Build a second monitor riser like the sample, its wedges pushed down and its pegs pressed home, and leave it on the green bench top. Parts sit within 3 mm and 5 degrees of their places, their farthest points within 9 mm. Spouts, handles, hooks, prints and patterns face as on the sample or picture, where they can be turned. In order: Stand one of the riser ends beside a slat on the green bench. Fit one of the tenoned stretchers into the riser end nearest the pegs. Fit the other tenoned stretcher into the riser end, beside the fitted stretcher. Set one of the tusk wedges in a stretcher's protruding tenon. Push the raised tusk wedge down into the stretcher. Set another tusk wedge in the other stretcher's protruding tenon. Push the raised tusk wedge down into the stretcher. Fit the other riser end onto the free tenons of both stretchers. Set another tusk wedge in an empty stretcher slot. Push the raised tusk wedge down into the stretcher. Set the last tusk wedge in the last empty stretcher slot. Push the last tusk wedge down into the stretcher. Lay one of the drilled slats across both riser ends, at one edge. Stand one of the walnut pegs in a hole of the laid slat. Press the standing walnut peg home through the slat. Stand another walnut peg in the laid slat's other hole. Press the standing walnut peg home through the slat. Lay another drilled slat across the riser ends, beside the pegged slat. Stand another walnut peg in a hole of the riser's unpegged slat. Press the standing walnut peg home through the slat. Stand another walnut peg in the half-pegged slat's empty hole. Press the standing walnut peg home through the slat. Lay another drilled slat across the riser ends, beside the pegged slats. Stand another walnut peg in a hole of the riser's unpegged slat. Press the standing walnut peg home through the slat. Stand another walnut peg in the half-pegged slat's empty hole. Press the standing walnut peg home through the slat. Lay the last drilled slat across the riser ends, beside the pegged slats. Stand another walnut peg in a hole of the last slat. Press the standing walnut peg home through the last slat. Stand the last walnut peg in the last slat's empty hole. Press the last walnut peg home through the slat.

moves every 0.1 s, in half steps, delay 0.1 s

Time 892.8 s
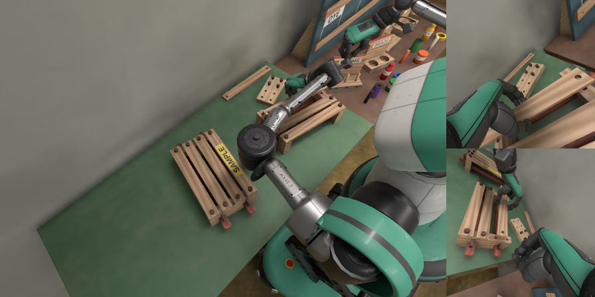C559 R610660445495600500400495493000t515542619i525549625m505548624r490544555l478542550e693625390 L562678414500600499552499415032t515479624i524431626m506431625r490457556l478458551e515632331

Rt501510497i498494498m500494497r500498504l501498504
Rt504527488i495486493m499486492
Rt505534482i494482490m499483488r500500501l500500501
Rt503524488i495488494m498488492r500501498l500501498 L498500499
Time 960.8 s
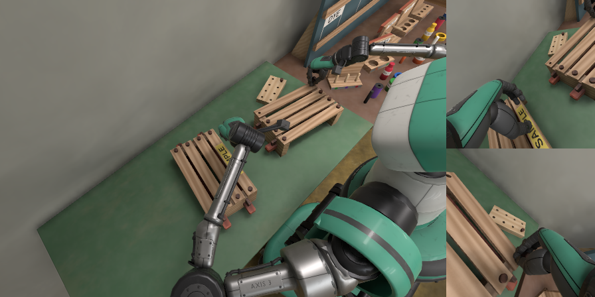C559 R583683437501600500425501566000t515547622i523551625m505549625r491540561l480540555e684631400 L505665357501600504530504405042t515482625i524425625m506425626r490460566l479461560e484631251

Ri494484492r499501497l500500498
Rl500501498
R501510498m498482488
R501508498r500501499l500501499
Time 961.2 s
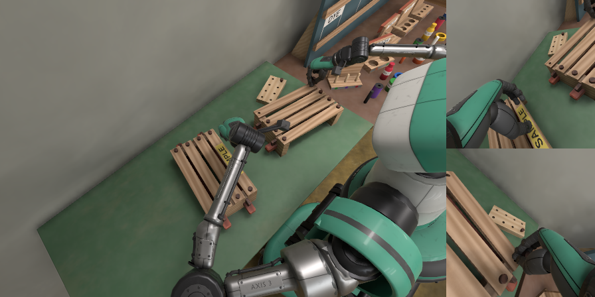C559 R582683437500600501425500566000t516548622i525548624m506548624r490540558l479540552e684631400 L505665356501600504530504405042t515482625i524425625m506425626r490460566l479461560e484631251

R501494498l500501499
R501478498t504526485i494487494m499485491
R500470500t501510496i497495498m500494497
R500474500t500499500i499500500m500501500r500499500l500499501
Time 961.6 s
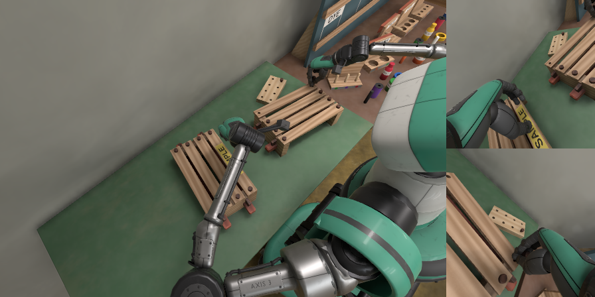C559 R582682437501600500425500566000t516549622i525549624m506548624r490541557l478542551e684630400 L505665357501600504530504405042t515482625i524425625m506425626r490460566l479461560e484631251

R500478500t499495501i500502500m500504501
R500482500t499494501i500501499m500504501
R500488500t499494501i500502499m500505501
Rt499490502i500504500m500510502r500500501
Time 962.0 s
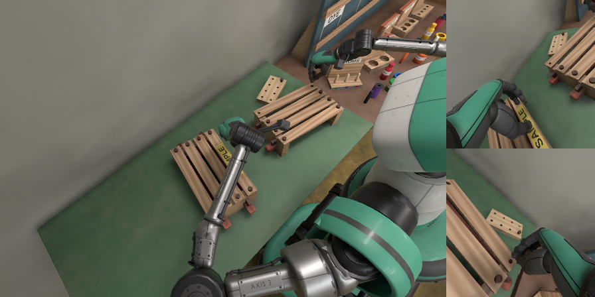C559 R583676437501600500425500566000t517551620i527550624m505547623r490540557l478541552e684630400 L505665357501600504530504405042t515482625i524425625m506425626r490460566l479461560e484631251

Rt499485503i498510500m501516502r500499502l501499504
Rt498483504i498512501m501518503r500500505
Rt498487503i498511501m501514502r500500504l500499502
Ri497507501m501507501r500500503l500500502
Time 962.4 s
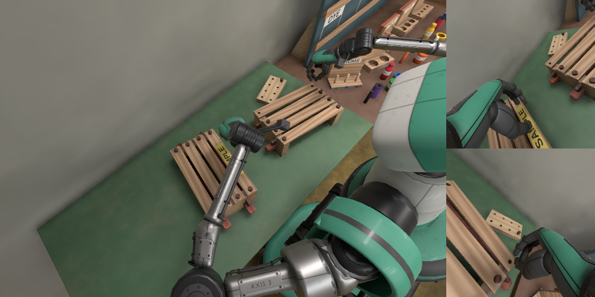C559 R583676437501600500425501566007t516539622i525559624m506561625r490540559l479540555e684630400 L505665357501600504530504405042t515482625i524425625m506425626r490460566l479461560e484631251

Rt500497501i496504500r500500502
Ri497502501m501498500r500500502
Ri498501501m502495500r500500502l500500502
Rm502492499r500500502
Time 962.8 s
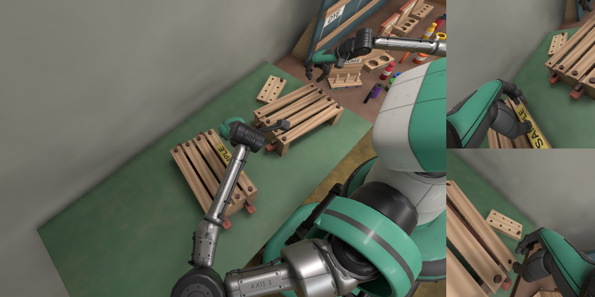C559 R583676437501600500425501566020t515533624i522564625m506571627r490540563l478540557e684630400 L505665357501600504530504405042t515482625i524425625m506425626r490460566l479461560e484631251

Ri499501500m501490498r500500502
Rm501489497l501500501
Ri499503501m501488497r500500501l501500501
Ri500505502m501488497
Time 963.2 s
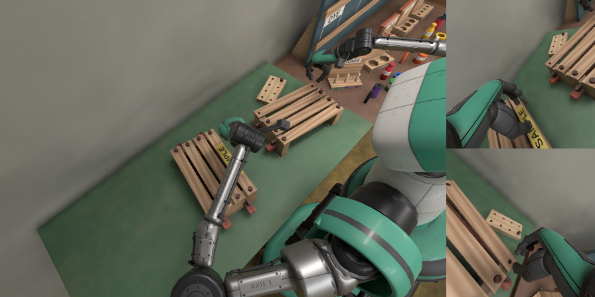C559 R583676437501600500425501566017t515532624i522560624m506568627r490540565l478540558e684630400 L505665357501600504530504405042t515482625i524425625m506425626r490460566l479461560e484631251

Rm500488497
Ri500507502m500488496
Ri501508502
Rm501489496
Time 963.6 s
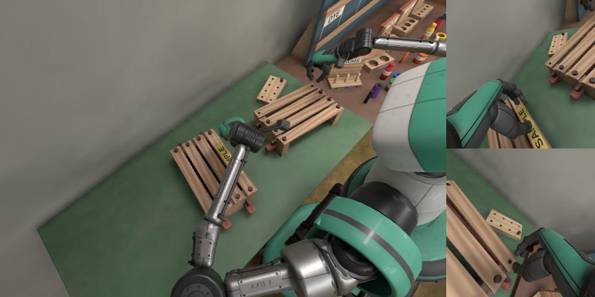C559 R583676437501600500425501566014t515532624i522559625m506564626r490540566l479540559e684630400 L505665357501600504530504405042t515482625i524425625m506425626r490460566l479461560e484631251

Ri501508501
Ri500508501
Ri500508501m500491497
hold
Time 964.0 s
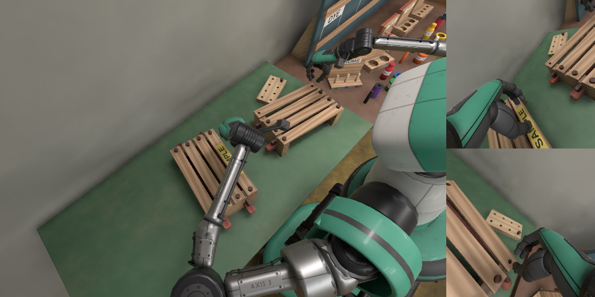C559 R583676437501600500425501566013t515533624i524562626m506559625r490540566l479540559e684630400 L505665357501600504530504405042t515482625i524425625m506425626r490460566l479461560e484631251

Rm500497498
Ri498499500m501501500
Rm501502501
R500500500t500504500i498495499m501500503
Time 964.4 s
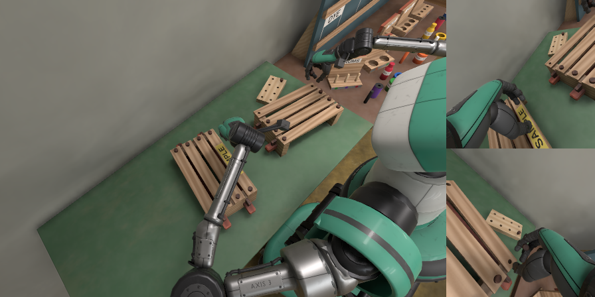C559 R583676437501600500425501566013t515533624i525569627m506552622r490540566l479540559e684630400 L505665357501600504530504405042t515482625i524425625m506425626r490460566l479461560e484631251

Rm500501503
R500502500t500504500i498494498m500500502
Rt500504500i498495499m500499502
Rt500504500i499497499
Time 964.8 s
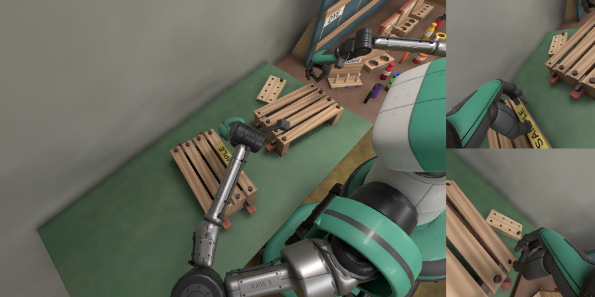C559 R583676437501600500425501566008t515536624i525568626m506551624r490540566l479540559e684630400 L505665357501600504530504405042t515482625i524425625m506425626r490460566l479461560e484631251

Rt500504500
R500504500t500504500
R500510500t500502500
R500516500t501511496i498492498m500496497r500501499l500500499
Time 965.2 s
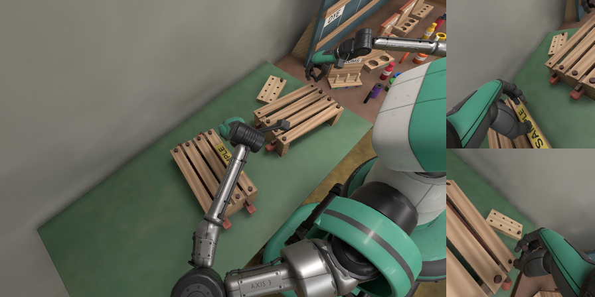C559 R583677437501600500425501566003t515540625i525567626m506549625r490540566l479540559e684630400 L505665357501600504530504405042t515482625i524425625m506425626r490460566l479461560e484631251

R500516500t503525488i497485495m499489493r500500497l500500498
R501516498t505536479i496479493m499484489l500500497
R501518498t502524488i497486496m499490494r500500497l501500497
R500520500t499507496i498492498m500500501r500500497
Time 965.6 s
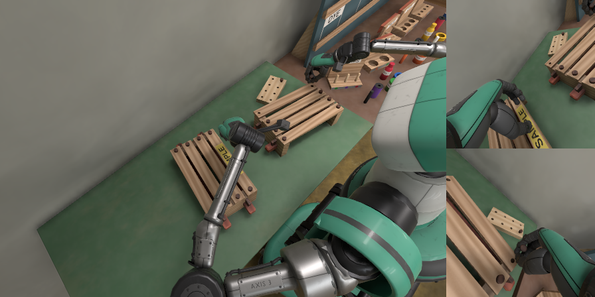C559 R582680437501600500425501566000t518554619i525561624m505539619r490540563l479540557e684630400 L505665357501600504530504405042t515482625i524425625m506425626r490460566l479461560e484631251

R500520500t499497501i499497500m500506504r500500497l501501498
R500514500t498490504i499501501m501509505r500500497l500500498
R501510498498500499500t498490503i500502501m501509504r500500497l500500498
Rr499501498l500501498
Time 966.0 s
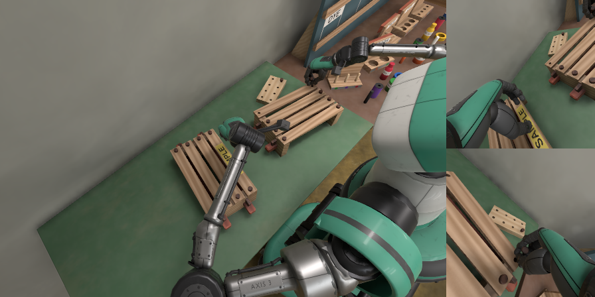C559 R582683437500600501424500566000t517552620i524560624m505540620r491540560l479540555e684631400 L505665357501600504530504405042t515482625i524425625m506425626r490460566l479461560e484631251

Rm500508504r499502500l500501500
hold
R501504498r500501501
R503488499r500500501l500499501
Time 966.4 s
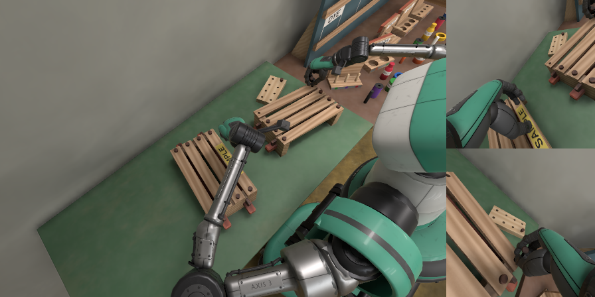C559 R582683437500600500425500566000t517547621i524560624m505543621r490541559l479541553e684631400 L505665356501600504530504405042t515482625i524425625m506425626r490460566l479461560e484631251

R500474500t498496501m500506503r500500501l501499501
R499470502t498492502i499499500m500509503r500500502l500500502
R500476500t498488502i499498500m500514503r500498503l500500503
R500480500t498487502m500516503r500498504l500500503
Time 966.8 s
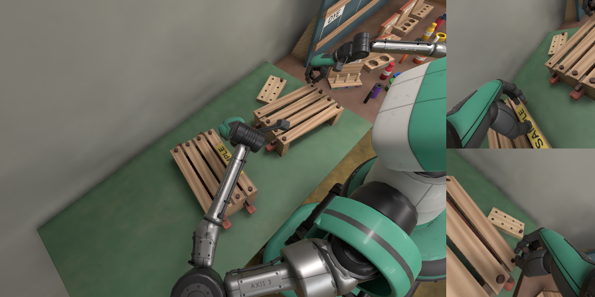C559 R582680437501600499424501566000t517546621i525563625m505545622r490541560l479540554e684630400 L505665357501600504530504405042t515482625i524425625m506425626r490460566l479461560e484631251

R500484500i499497500m500512502
Rm502507501r500500502l500500502
Rt500499501i499499500
Rr500501501
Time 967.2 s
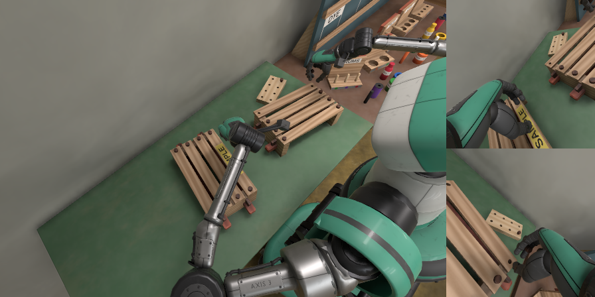C559 R582676437501600499424501565014t515533624i524560626m505563626r490539564l478540558e683630400 L505665357501600504530504405042t515482625i524425625m506425626r490460566l479461560e484631251

Rr500501501l500499501
Rm501497499r500501501
Ri500501500m501496499
Rt500503500i500497500m501498499l501500500
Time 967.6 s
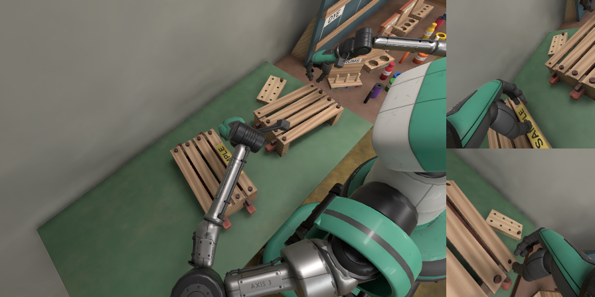C559 R582676437501600499424501566015t515533625i523559625m506565626r490540566l478539559e683630400 L505665357501600504530504405042t515482625i524425625m506425626r490460566l479461560e484631251

R501500498t500505500i500496500m500499499l501500500
Rt500505500i500496501
Rt500505500i500496500
Rt500505500i500495500
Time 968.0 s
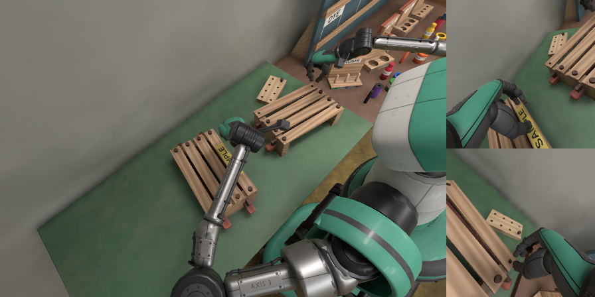C559 R583676437501600500424501565008t515537625i524555626m507564625r490540566l479539559e684630400 L505665357501600504530504405042t515482625i524425625m506425626r490460566l479461560e484631251

Rt500505500
R500500500t500505498i500497499m500497499
R500506500t501517493i498491496m499491497r500500498l500500498
R501514498t504530485i496485493m499484494r500500497
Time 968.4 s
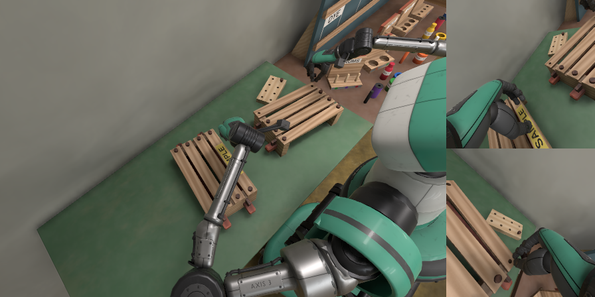C559 R583676437501600500424501566001t515541625i524551626m507564625r490540566l479539559e684630400 L505665357501600504530504405042t515482625i524425625m506425626r490460566l479461560e484631251

R501518498t505532482i495483491m499485493l501500497
R500518500t506530480i493483491m499486493r500500497
R500518500t506526482i494487493r500500497l501501498
R500518500t506525483i495487493l500500498
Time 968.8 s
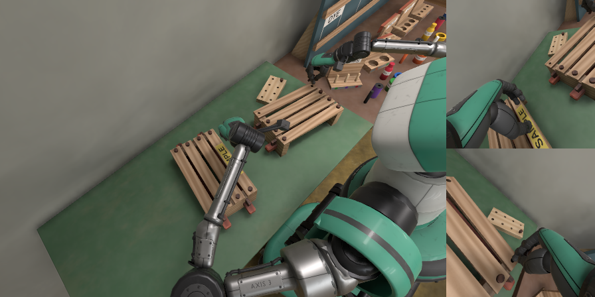C559 R583680437501600499424501566000t514554620i523545623m505557623r490540563l479539557e684630400 L505665357501600504530504405042t515482625i524425625m506425626r490460566l479461560e484631251

R500518500t506524484r500500497l500500498
R501518498l500500498
R501512498r500501497l500501498
Rl500501498
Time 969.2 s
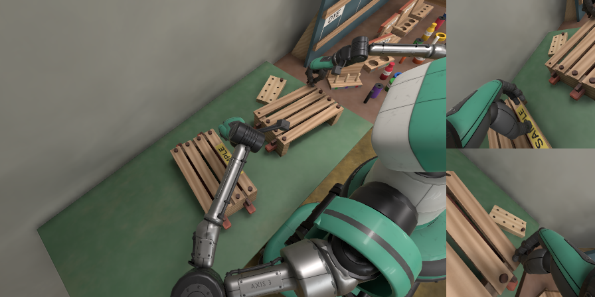C559 R582683437501600500424501566000t514555619i523544623m504556622r490540559l479540554e684631400 L505665357501600504530504405042t515482625i524425625m506425626r490460566l479461560e484631251

R500506500500500500500t505519488i496490495m501490495l500501498
Rt504515492i497492497m501492497r499501499
R501502498t504514493i497494497m501493497
R501488498t504515491m501492496
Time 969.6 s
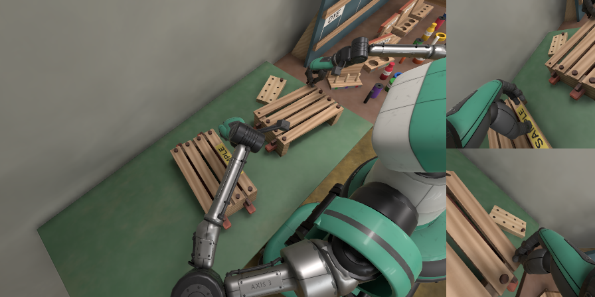C559 R582683437500600500424500566000t514554619i523543623m504556623r490541557l479541552e684631400 L505665356501600504530504405042t515482625i524425625m506425626r490460566l479461560e484631251

R500474500t504517491m501491496r500501500l500500501
R499470502t504508496i500497498m501494497r500500502
R500476500t503492502i502507501m501499500r500499506l500499503
R500480500t502480505i502514502m501504502r500499505l501498506
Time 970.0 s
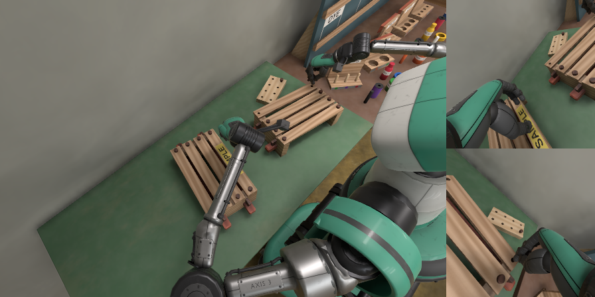C559 R582679437501600500424501566000t513554620i521546623m505557623r490542558l478541552e684630400 L505665357501600504530504405042t515482625i524425625m506425626r490460566l479461560e484631251

R500482500t501479505i501513502
R500488500i502515503m501504502r500500502l500499504
Ri502516503r500500502l500500502
Ri501511502r500500502
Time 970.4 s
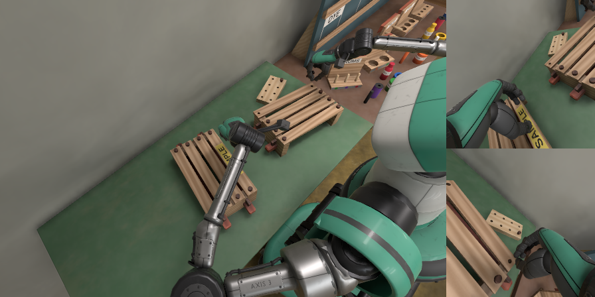C559 R582676437501600500424501565007t514538623i523556624m506563626r490541563l479539558e684630400 L505665357501600504530504405042t515482625i524425625m506425626r490460566l479461560e484631251

Ri500508502r500500502
Rt500499500m501496498
Rr500499501
Ri499501500m501495498
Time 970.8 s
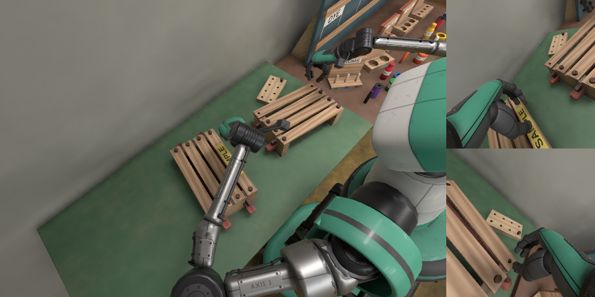C559 R582676437501600500424501565016t515533624i525565626m506564626r490541565l478539559e684630400 L505665357501600504530504405042t515482625i524425625m506425626r490460566l479461560e484631251

Ri499500499
Ri499499499
Ri499499500m501496499
Ri498498500m501496499
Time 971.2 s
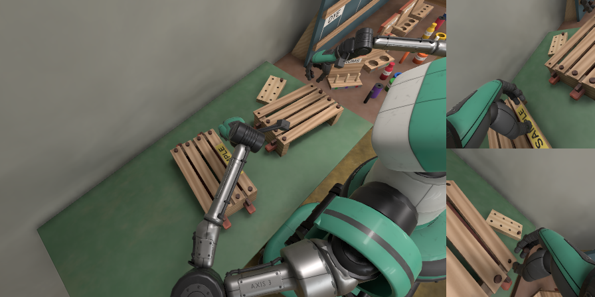C559 R582676437501600500424501565015t515533624i525564625m506562625r490540566l478539559e684630400 L505665357501600504530504405042t515482625i524425625m506425626r490460566l479461560e484631251

hold
Ri498499500
Ri498499500
hold
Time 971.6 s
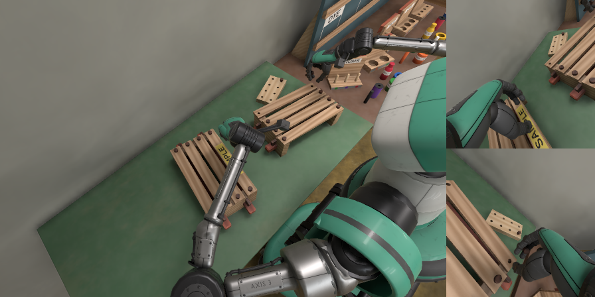C559 R582676437501600500424501565013t515533624i524561625m506560625r490540566l478539559e684630400 L505665357501600504530504405042t515482625i524425625m506425626r490460566l479461560e484631251

hold
Ri499503501
hold
Rt500501500i500502501m501496499
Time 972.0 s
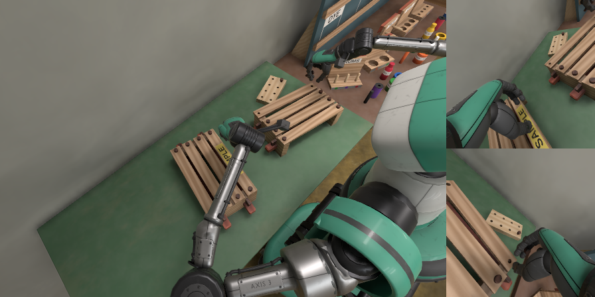C559 R582676437501600500424501565012t515533624i523558625m506562626r490540566l478539559e684630400 L505665357501600504530504405042t515482625i524425625m506425626r490460566l479461560e484631251

Rt500505500i500497500m500498499
R500500500i500496500m500499499
Rt500505500i500496500
Rt500504500i500496500
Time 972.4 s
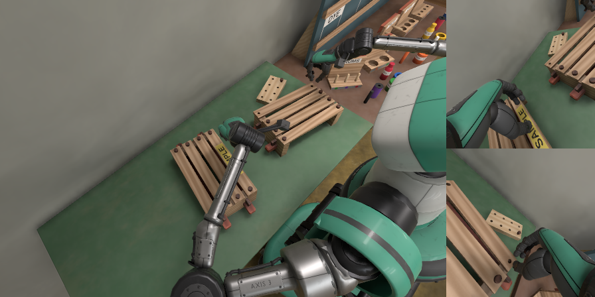C559 R582676437501600500424501565007t515536624i523555625m506562625r490540566l478539559e684630400 L505665357501600504530504405042t515482625i524425625m506425626r490460566l479461560e484631251

Rt500504500i500496500
R500500500t500504500
R500506500t500505498i500498499m500497499
R500512500t502518492i498491496m500490496r500501498l501500498
